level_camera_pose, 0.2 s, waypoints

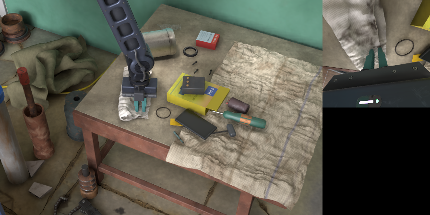R -67 1231 1128, -1 100 0, 100 1 -4, 12. Camera 1246, 0 74 68, 100 0 0
R483808532499600500600501496012

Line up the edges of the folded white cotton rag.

R484808531
